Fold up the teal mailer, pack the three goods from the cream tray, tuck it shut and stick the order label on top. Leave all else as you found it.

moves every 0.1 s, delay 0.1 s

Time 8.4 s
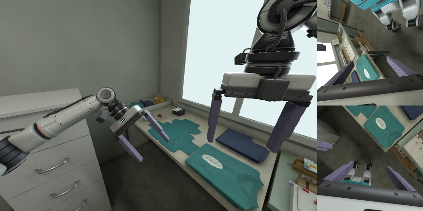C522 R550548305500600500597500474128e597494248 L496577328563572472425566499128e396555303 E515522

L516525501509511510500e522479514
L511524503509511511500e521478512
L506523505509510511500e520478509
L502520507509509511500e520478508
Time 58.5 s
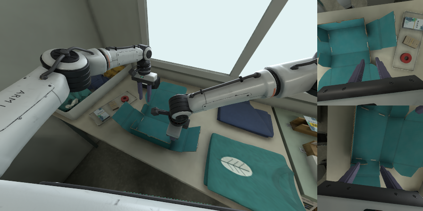C549 R520624317509597523537475590079e580524293 L478616366494599487408500539042e443535312 E507549

hold
hold
L500501501
hold
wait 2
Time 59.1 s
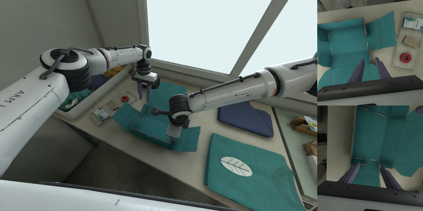C549 R520624317509597523537475590079e580524293 L478616366494599487408499539042e443535312 E507549

L499519497
L499535493499501500500
L499537493
L500528496500501500460
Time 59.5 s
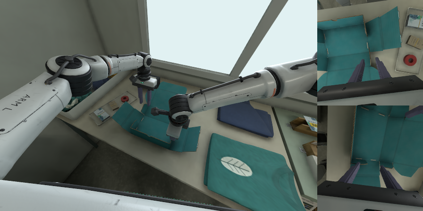C549 R520624317509597523537475590079e580524293 L478624364494599487408500539042e442539312 E507549

L500516497500500500460
L500506499500500500460
hold
L500501501500500500466
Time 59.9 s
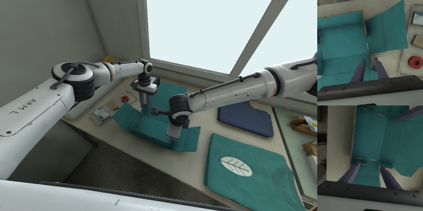C549 R520624317509597523537475590079e580524293 L477631363494599487408500540023e442543312 E507549

hold
L499500501501500499500
L498499499506500498500
L497498497511500496500e457478500
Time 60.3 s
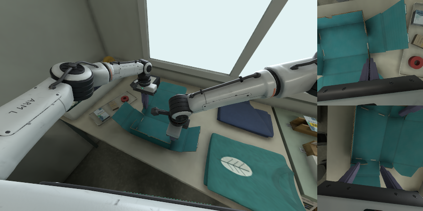C549 R520624317509597523537475590079e580524293 L477631362495599488408500540002e441543312 E507549

L495498495515500494500
L494498493517500493500
L494498492519500492500
L493500492520500492500e459483487
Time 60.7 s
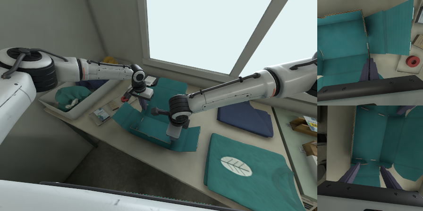C549 R520624317509597523537475589079e580524293 L476630359504599512408499540002e421534311 E507549

L493500491521500491500e465483486
L493502490521500491500
L495503490519501491500e467514485
Re498502501 L496504490518501492500e463535481
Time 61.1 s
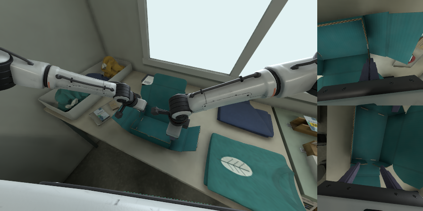C549 R520624317509597523537475589079e580524293 L474630355518589543408500539002e405528305 E507549

L496505490519501491500e462549474
L496507490521501490500e466553469
L496507490520500491500e473552466
L496507492518500492500e482544469
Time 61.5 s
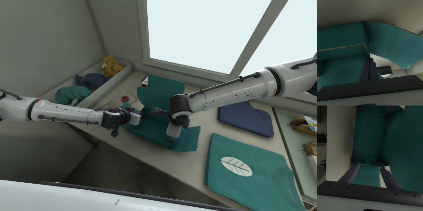C549 R520624317509597524537475589079e580524293 L473631351528571565408500540002e389547294 E507549

R501508499497501500500 L497506494514501494500
R501511499491501503500 L499504497507501497500
R501513499486501505500 L500502499
R500514498485501506500
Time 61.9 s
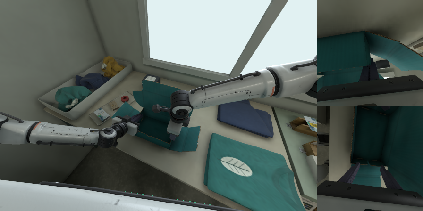C549 R520625317506599514538485591079e582525293 L471633349534553578408500540002e384561284 E507549

R500513498488501505500
hold
R500508498499501500500
hold
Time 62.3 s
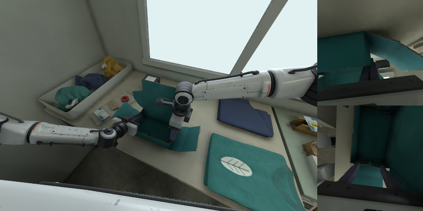C549 R520627317500600500539500592080e585530292 L471633349534552578408500540002e384561284 E507549

hold
R500508499500501500493 L500501500499500500532
hold
hold
hold
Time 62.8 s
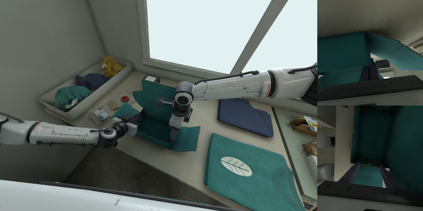C549 R520627318500600501540499592074e584530292 L471633349534552578408500540002e384561284 E507549

R500508497 L500501501
hold
L500495502496500502500
L499485502488500505500
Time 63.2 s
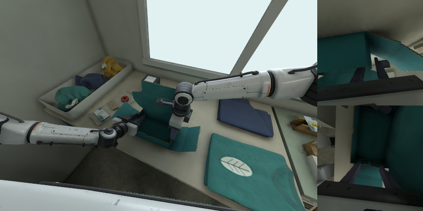C549 R520627317500600501540499592072e585530292 L471633348534554577408500540034e384561284 E507549

L499477501481500508500
L499474499479500509500
L496474498478500509500
L493475497477500508500
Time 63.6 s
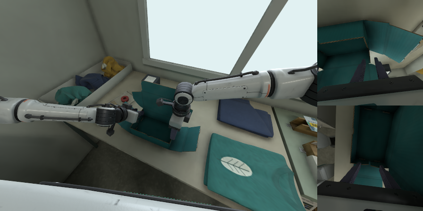C549 R520627317500600501540499592072e584530292 L471623349526575560408500540034e385547290 E507549

L488476498477500506486
L476480498477502502500
L463485497478503498500
L455490498480503494500
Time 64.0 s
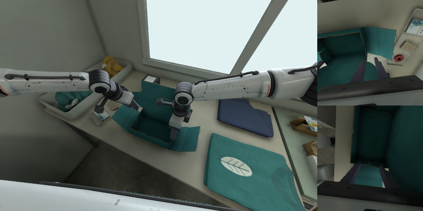C549 R520627317500600501540499592072e584530292 L462613348522592532409507541034e385532292 E507549

L452494500481503493500
L453499506482504492500
L456503511483504492500
L462507515484503493500
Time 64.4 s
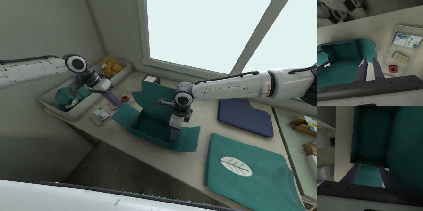C549 R520627317500600501540499592072e585530292 L442610350533594504413529540020e379533285 E507549

L467510517486503494500
L478518513489502496500
L490528507492501497500
L503537501496501499500e517516513
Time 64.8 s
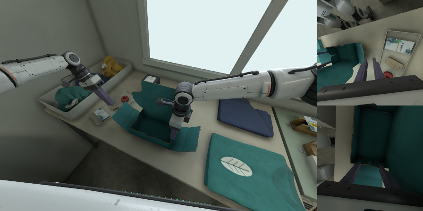C549 R520627317500600501540499592072e585530292 L430616355541590484418544536020e386538293 E507549

L514544496499500500500e510516506
L519543493e507515504
L517537493e505515501
L511523497
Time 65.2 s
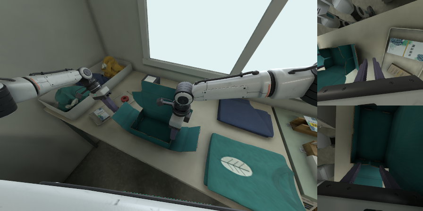C549 R520627317500600501540499592072e585530292 L436633353542589482418546535020e392546297 E507549

L504510499500500500530
L507500498
L515497494
L518492493
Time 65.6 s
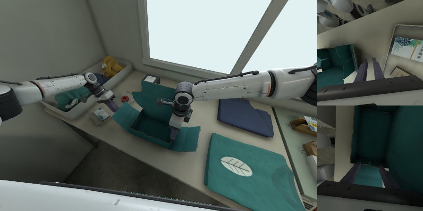C549 R520627317500600501540499592072e585530292 L440637351542589482418546535020e393549297 E507549

L516487494
L517483494
L520482492
L523482491500500500500
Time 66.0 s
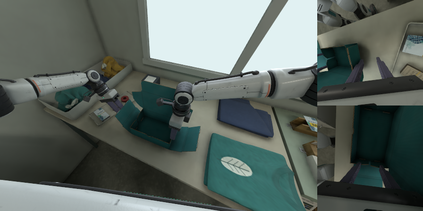C549 R520627317500600501540499592072e585530292 L448631348542589482418546535050e391545296 E507549

L527483489e500488502
L526487489
L523493491
L520497492
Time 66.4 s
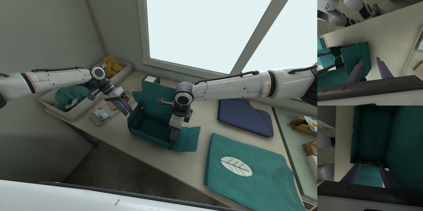C549 R520627317500600501540499592072e585530292 L458625343541589483418545535050e390541296 E507549

L522499492
L525500491
L527503489
L519506492503500504500
